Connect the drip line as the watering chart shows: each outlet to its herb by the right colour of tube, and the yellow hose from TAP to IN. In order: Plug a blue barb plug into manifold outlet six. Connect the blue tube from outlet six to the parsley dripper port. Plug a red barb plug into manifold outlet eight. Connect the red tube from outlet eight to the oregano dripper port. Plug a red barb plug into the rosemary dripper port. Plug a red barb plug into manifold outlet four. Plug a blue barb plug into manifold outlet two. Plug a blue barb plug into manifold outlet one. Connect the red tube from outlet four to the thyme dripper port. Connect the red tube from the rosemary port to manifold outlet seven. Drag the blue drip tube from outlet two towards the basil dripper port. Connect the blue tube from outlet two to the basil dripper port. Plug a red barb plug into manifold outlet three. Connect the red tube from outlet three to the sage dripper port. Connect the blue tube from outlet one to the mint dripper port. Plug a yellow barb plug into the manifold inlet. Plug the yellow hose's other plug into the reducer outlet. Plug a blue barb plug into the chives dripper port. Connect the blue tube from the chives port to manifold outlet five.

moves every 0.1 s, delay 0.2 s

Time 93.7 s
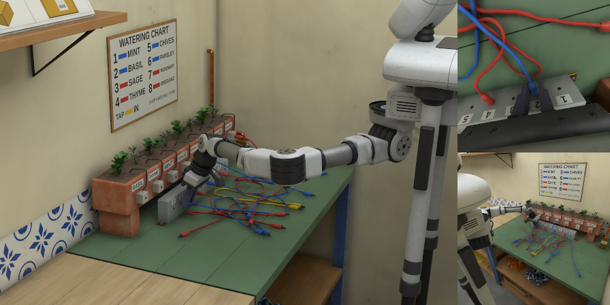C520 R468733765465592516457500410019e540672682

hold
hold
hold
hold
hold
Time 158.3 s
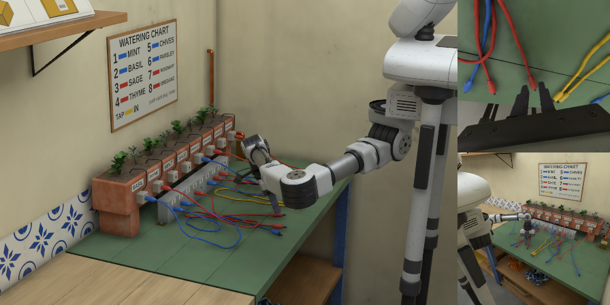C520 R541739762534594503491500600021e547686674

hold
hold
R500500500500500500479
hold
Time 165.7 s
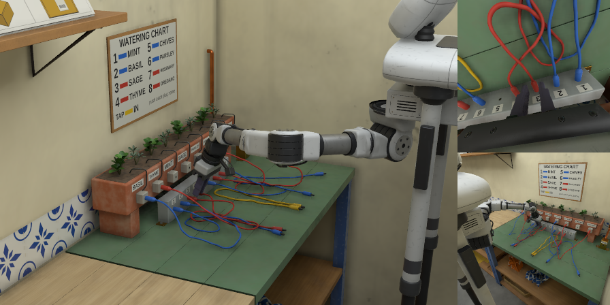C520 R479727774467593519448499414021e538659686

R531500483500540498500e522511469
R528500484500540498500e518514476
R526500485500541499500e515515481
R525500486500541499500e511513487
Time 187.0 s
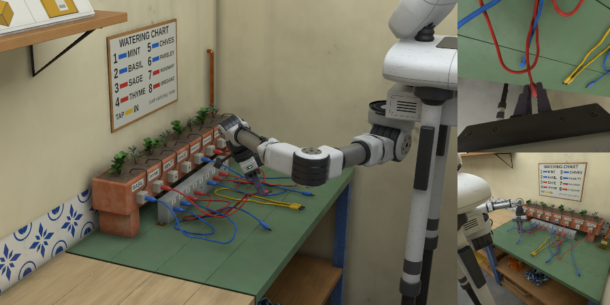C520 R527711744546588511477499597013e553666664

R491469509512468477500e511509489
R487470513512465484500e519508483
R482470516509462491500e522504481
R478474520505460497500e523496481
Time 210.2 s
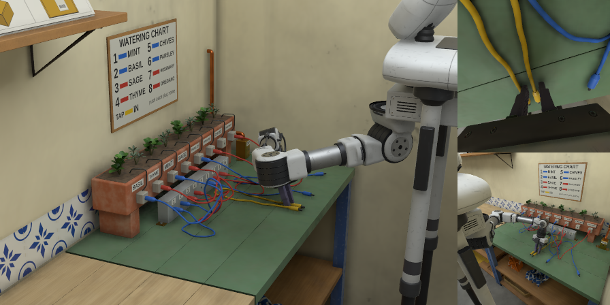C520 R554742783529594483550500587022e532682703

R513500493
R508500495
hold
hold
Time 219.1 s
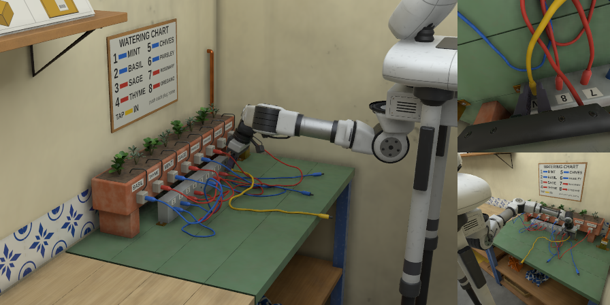C520 R504733845467593516458501409018e531658748

hold
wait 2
R503488499
R506475497500502500500
R510457494500510500500e501474483
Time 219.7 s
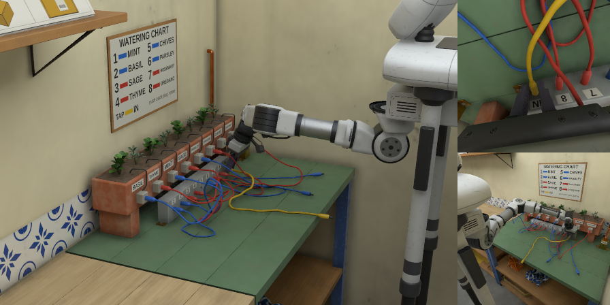C520 R505732845467593516458500409021e531658748

R515448489500520499500e501470473
R521443483500530499500e501472460
R527449477499537499500e501480453
R532463470499541499500e501491448
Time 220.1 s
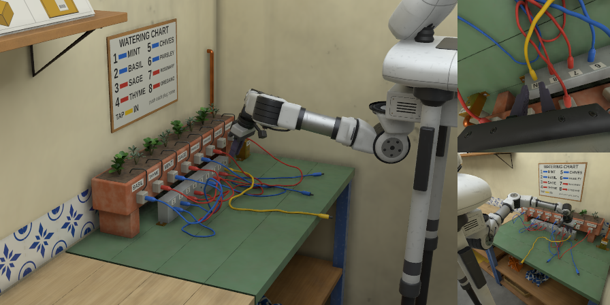C520 R511712841472593524437501423021e531647737

R536479464500542499500e502501445
R538492462500542499500e502511447
R537498462500542499500e503518453
R536503463500543498500e503524460
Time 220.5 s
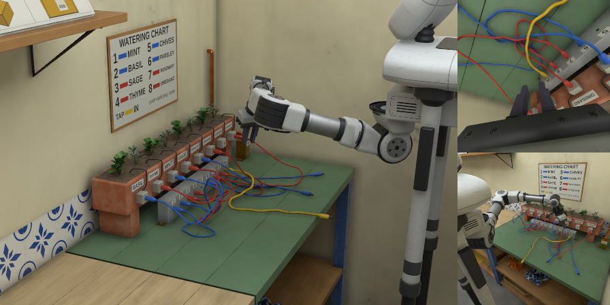C520 R524701826489593535405500470021e532646716

R534506463500543498500e504526464
R534508464500542499500e504527471
R534509464500542499500e505525475
R534511464500543499500e505525479
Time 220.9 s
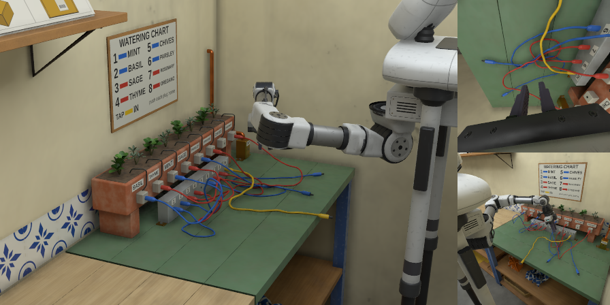C520 R536702813508593536402500522021e533653703

R533512464500543499500e504525484
R534515463500542498500e504524487
R535517462499542498500e504520488
R536521461499542499500
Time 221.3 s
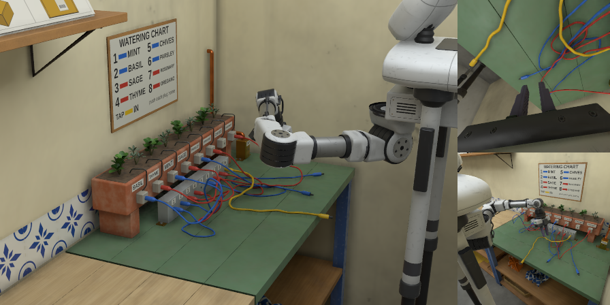C520 R551708796528593523437499578021e535665692

R537524460500542499500e505522491
R539530459500541499500e506521489
R539534458500538499500e508519488
R536535461500529499500
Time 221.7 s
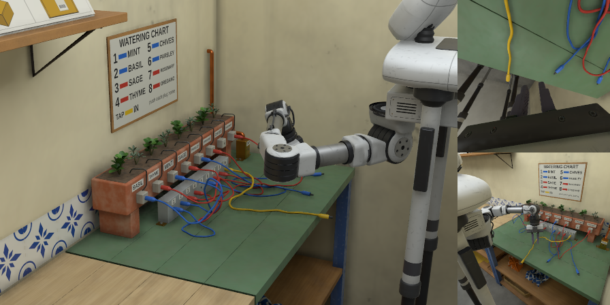C520 R563716781536593506484500599021e536672689

R532535466500519499500
R524530474500510500500
R516521483
R508511492
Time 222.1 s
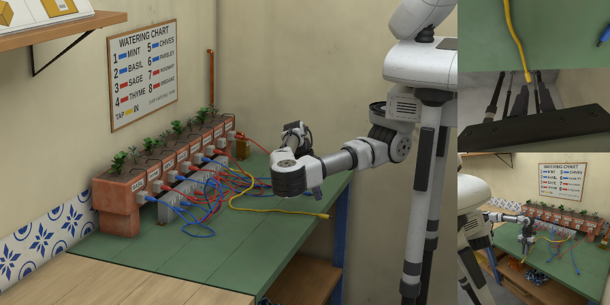C520 R578732764536593492522499598021e542682680

hold
R500500500
hold
R500500500
hold
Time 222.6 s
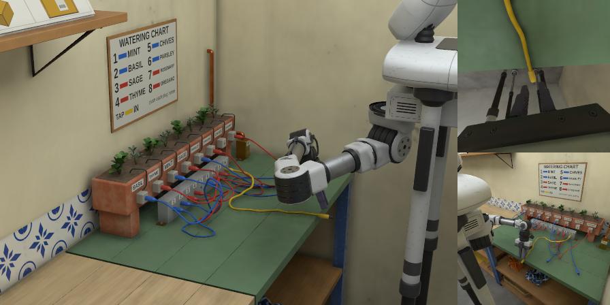C520 R580735762536593492523500597021e543683678

hold
R499507500499501500500
R499514500499502500500
R499517500500503500500
R500516500500503500500
R500514500e500504500
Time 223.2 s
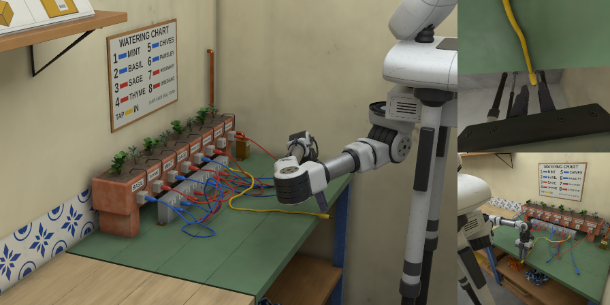C520 R580739762536593491524501597021e543685679

R500511500e500501500
hold
R500502500
hold
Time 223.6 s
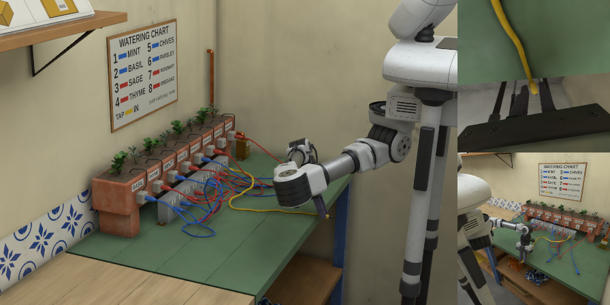C520 R580744762535593490526501596021e543687680

R500500500500500500479
hold
hold
hold
hold
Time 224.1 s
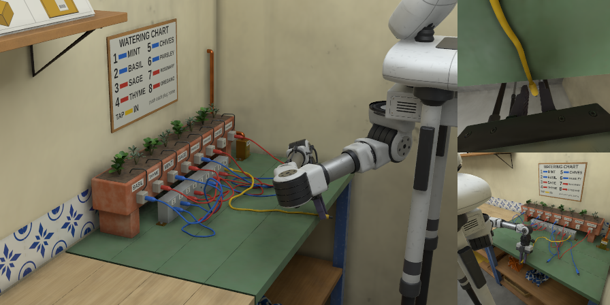C520 R580744762535593490526501596013e543687680

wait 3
R498489503
R496476507500499500500
R494461514500493500500
R493450521499487500500e487476515
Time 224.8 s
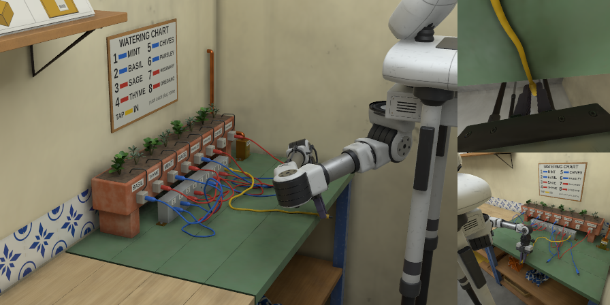C520 R579741763535593490526501597013e542685681

R492444527498481500500e485470519
R491442530497478500500e485468521
R489443533497474499500e488466521
R488445537498472499500
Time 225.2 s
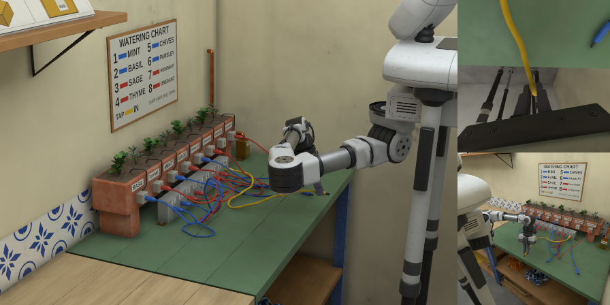C520 R576720772536593495506502600013e537674688

R486450543498469499500e491463525
R485457548498468498500e493463528
R482463554498466498500e494464531
R481470557498465498500e495468533
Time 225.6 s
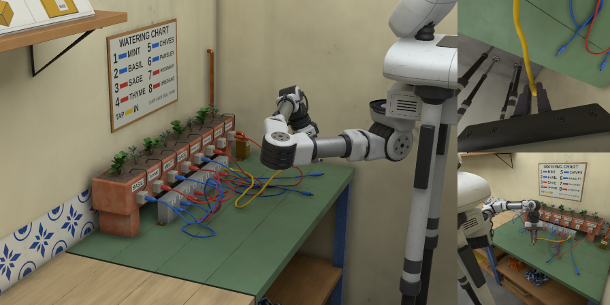C520 R572699788537593507466506594013e533658698

R480478560498464498500e497469535
R479485562499463498500e499471536
R478490564499462498500e501473537
R477494564500461498500e503475539
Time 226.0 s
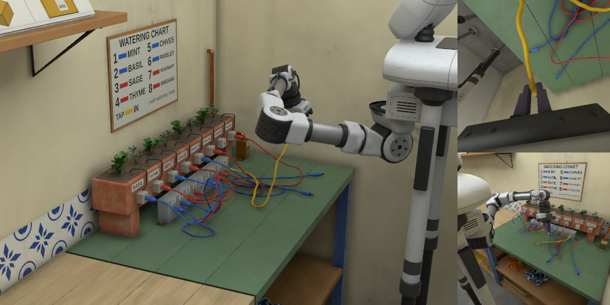C520 R566688809535592520430511571013e532648709

R477497564500461498500e501488542
R477500564501461498500e501494545
R478504564501462498500e501502549
R478508564501462499500e504502551
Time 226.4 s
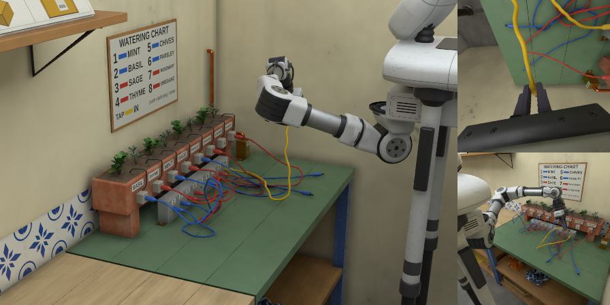C520 R557684838522591536403516518013e533639730

R478513563502463499500e509499552
R478517562502464499500e514496553
R479524559503466500500e516501554
R480533555503467500500e517508552
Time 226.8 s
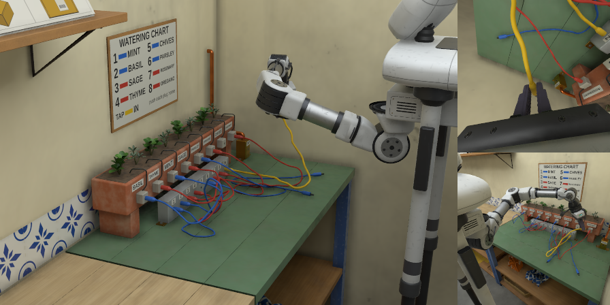C520 R549687865504589544408520467013e537639752

R483545545503469500500e517513548
R486554535502471500500
R489561525502474501500
R491565518502477501500e512529531
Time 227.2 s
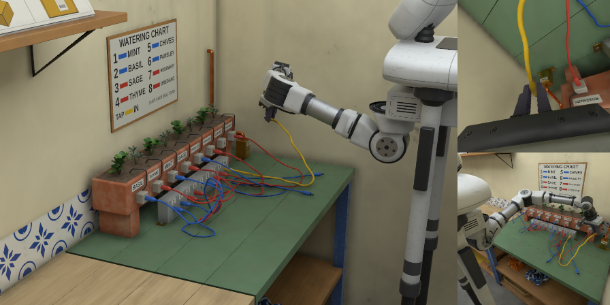C520 R542701886486588545432524431013e545644772

R490563513502482501500e511529526
R487556512502487501500e510532523
R485542510501493501500e508528517
R486528508
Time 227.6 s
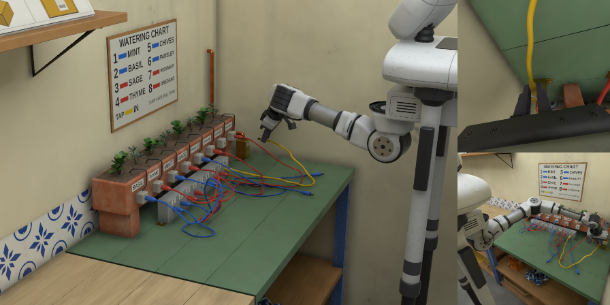C520 R539723894474587541454526415013e549653781

R491514504
hold
R499501499
hold
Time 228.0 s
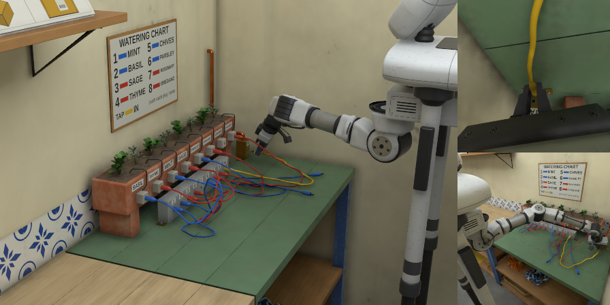C520 R534736898471587540459527413013e551662786

hold
hold
hold
hold
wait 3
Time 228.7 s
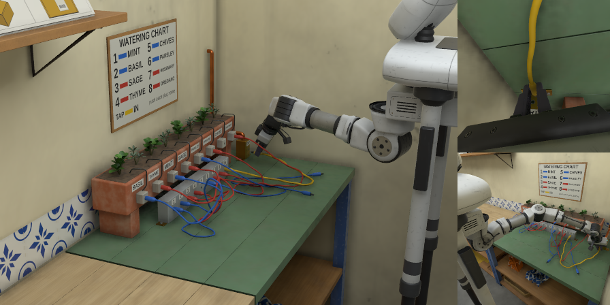C520 R534736897471587540459526413013e551662786

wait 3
R496496508501498501500
R493494514501498503500
R493495513
R494498506
R494499503
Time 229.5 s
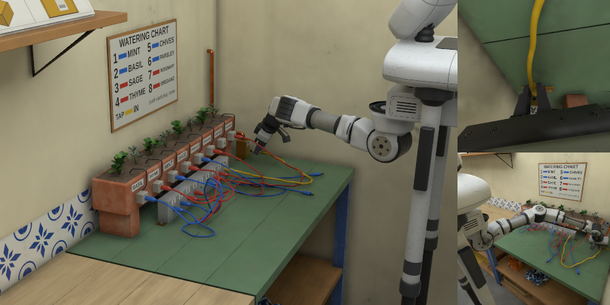C520 R532734901468586540460526412013e554663790

R494500503
R493500503
R490499504501500501500
R488499505
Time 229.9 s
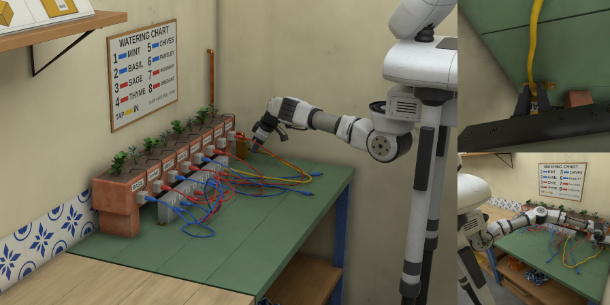C520 R530734902468586540460526412013e555664791

R488499505
hold
hold
hold
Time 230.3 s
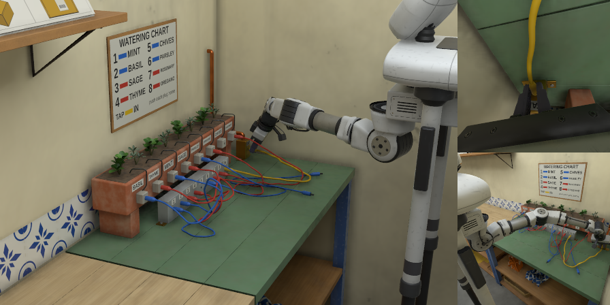C520 R528734903468586540460526412013e556666792

hold
R497499501
R500500499
R501500499501499501500
hold
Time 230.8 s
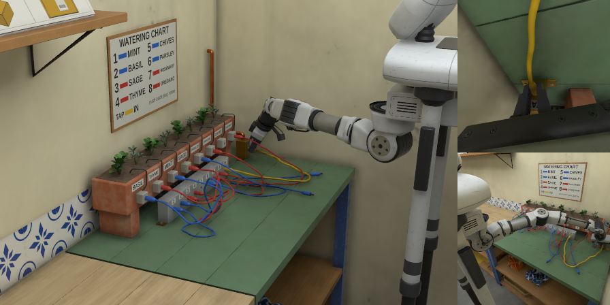C520 R528734903468586540460526412013e556666791

hold
R500499499500500500510
R500499500500500500508
hold
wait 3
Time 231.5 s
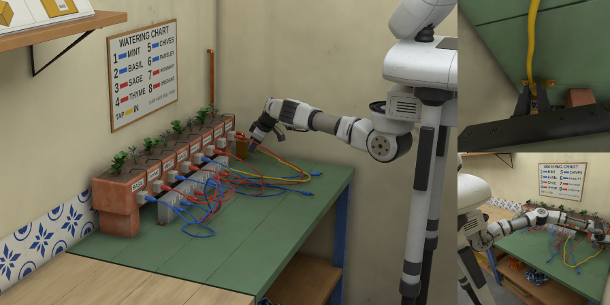C520 R528734903468585541460527412013e556666791

hold
hold
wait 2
R503490498e499488498
R509479495499502500500
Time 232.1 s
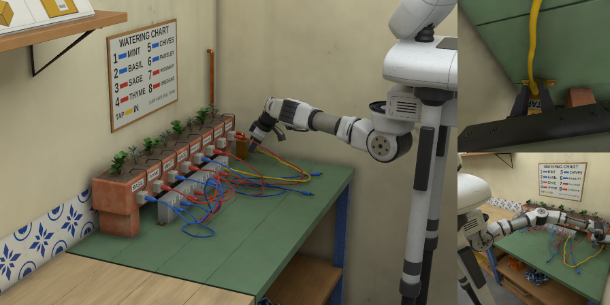C520 R528734903467585541460527412021e556666791

R519469488498512500500
R529469481497523499500
R533476476496532500500e475480464
R535486474495538500500e478489467
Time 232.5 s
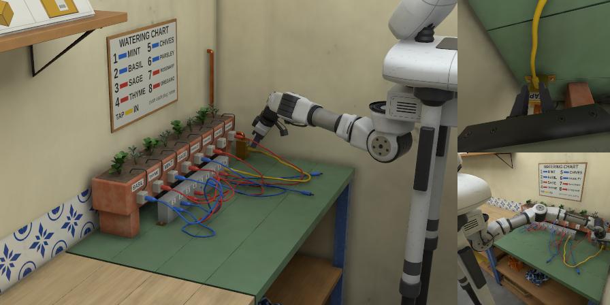C520 R534725900472586543450525417021e550656784

R534493475495541501500e481498470
R532496476495541501500e484505474
R530498477496541502500e487509480
R529499477496541502500e490511485
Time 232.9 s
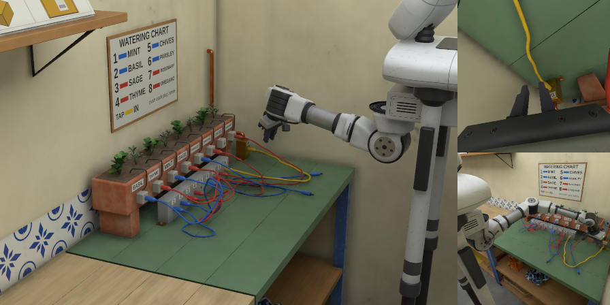C520 R547719889494588547414519452021e542654772

R528500477497541502500e492513489
R527500478497541503500e494514491
R527501478498541503500e496512494
R528501478499541504500e498509498
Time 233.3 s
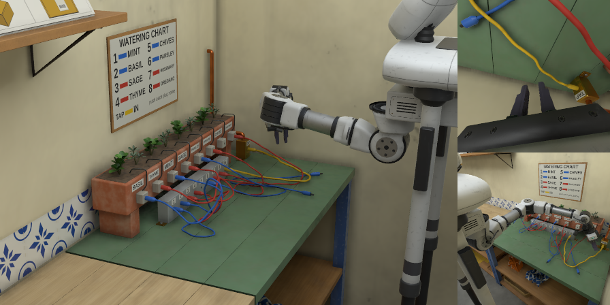C520 R558718879515590540401514506021e538658766

R528503477500540504500e498508497
R528504477500540504500e499509499
R530508475500540504500e500510502
R531512475501539504500e500512502
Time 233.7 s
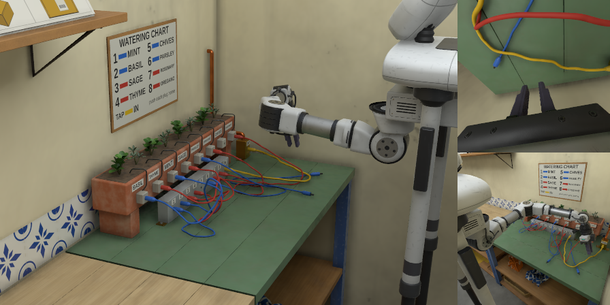C520 R569719870528592527420507559021e537662765

R531518475502537503500e499513499
R528523477502532502500e500512501
R521524482501522501500
R513520489501511501500
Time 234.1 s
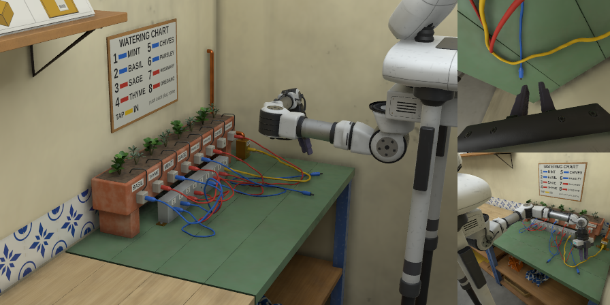C520 R581725859533594512461502592021e537667765

R505512495500504500500
R502505498500501500500
hold
hold
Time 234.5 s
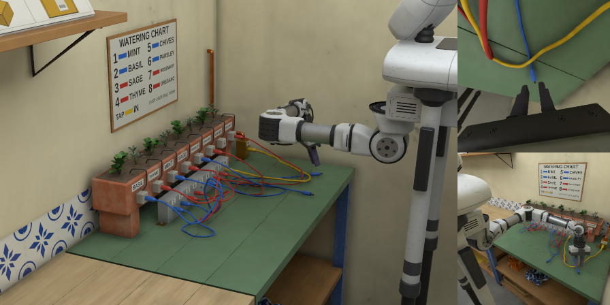C520 R586732855534594508476501597021e537670765

hold
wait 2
R499507502500502499500
R499514503500503499500
R499519502500504499500
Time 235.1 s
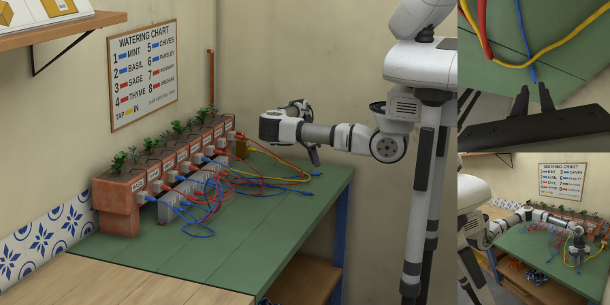C520 R586733855534594508477500597021e537671765

R500518500501503499500
R500516500501502499500
R500512500e501503502
R500507500e500499500
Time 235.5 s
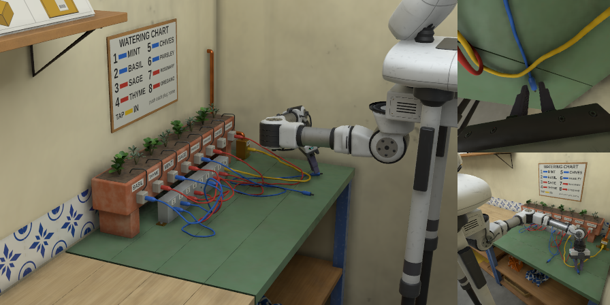C520 R586740856536593507481500598021e538676766

Re500499500
hold
R500499500500500500479
R500500500
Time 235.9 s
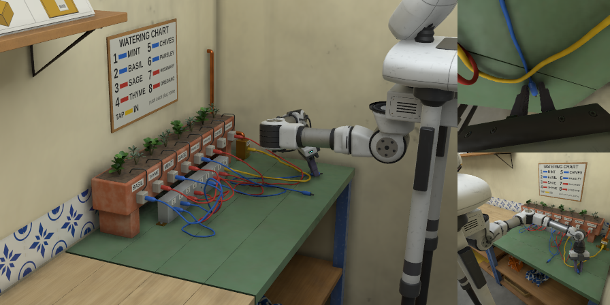C520 R586742856536593507481500598021e538676766

hold
hold
hold
hold
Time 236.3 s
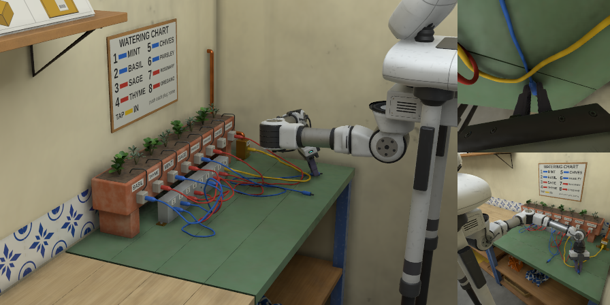C520 R586742856536593507481500598013e538676766

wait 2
R499489498
R497476494500498499500
R494463485503490491500
R490459476506481482500e481504444
R486459470509474477500e481514423
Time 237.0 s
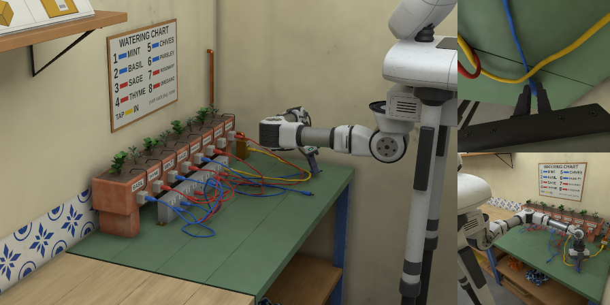C520 R585735854537593508479500598013e535674761

R484461469511471477500e488521416
R480461470510466484500e495508417
R474461471506462492500e500484423
R469463474502459498500e504463435
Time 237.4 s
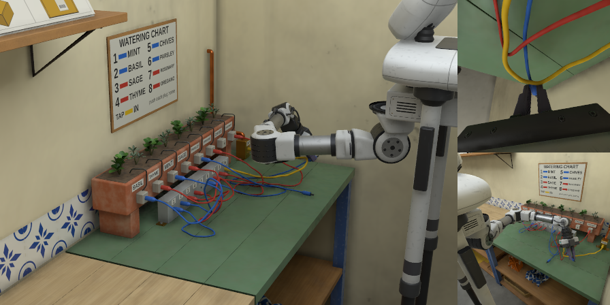C520 R579719842554576537444500583013e529679728

R465467478500458500500e508453448
R462470485499459500500e510447462
R459473490499459500500e511448476
R457477497496459501500e509449498
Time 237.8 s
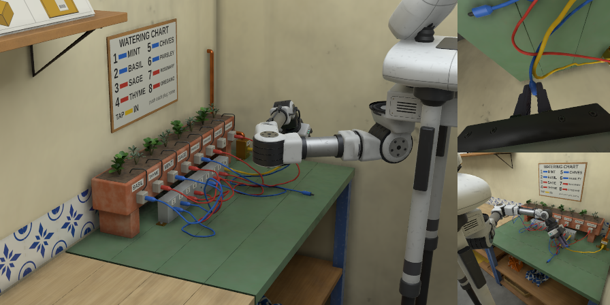C520 R565704832526572564408500538013e531661705

R456481504493459500500e506452517
R455485512488460499500e501461539
R456490517485461496500e497477554
R456495521483462493500e495491563
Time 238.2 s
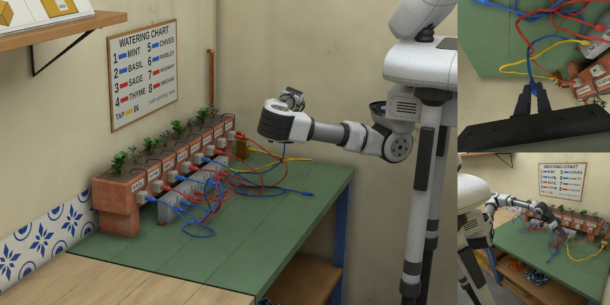C520 R548695832489577563402501482013e533642710

R456502522484462491500e496504567
R455514522487462490500
R455528521490463491500
R459538518495469495500
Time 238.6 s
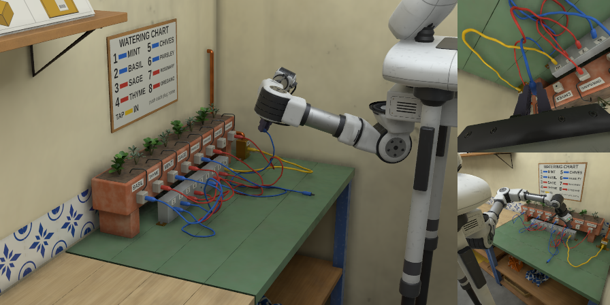C520 R530694842472590533425501434013e533642736

R466543515498477498500e501522533
R472535511500488500500e501516521
R479523508e500514513
R489511504e500507506
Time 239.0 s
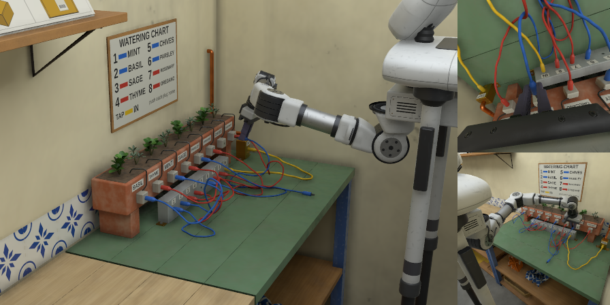C520 R514708849469594514456500410013e534650751

R496505502500500500500e500503502
hold
hold
hold
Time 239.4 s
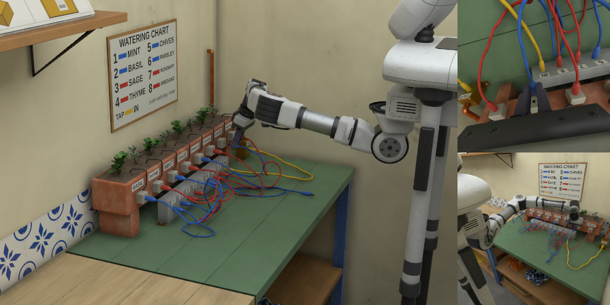C520 R509712851469594514457500409013e534652753

hold
hold
R497500506500499501500
R493500512501499502500
R492500512
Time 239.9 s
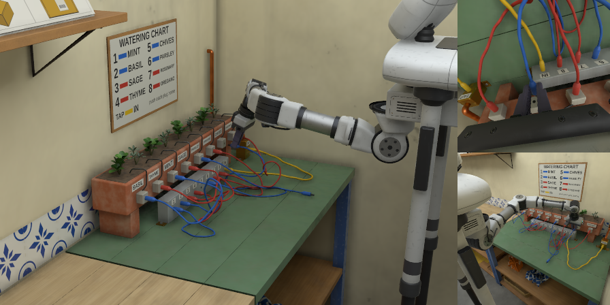C520 R509713852468594514458500409013e534652753

R493500506
R494500503
R493500503
R492500503
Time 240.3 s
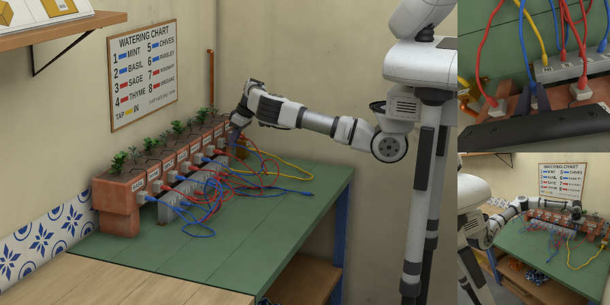C520 R506713855467593515458500409013e535653757

R490500504
R489500505
R489500505
R489501505
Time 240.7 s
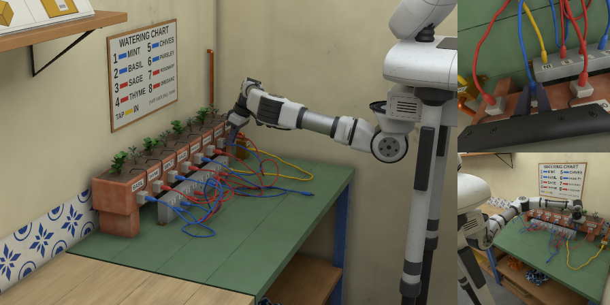C520 R505712856468594514458500409013e535654758

hold
hold
R498501501
R501501499
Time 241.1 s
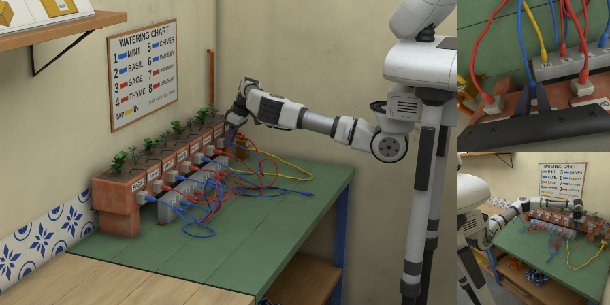C520 R503712857469594514458499409013e536654760

R502501499
R502500499
hold
hold
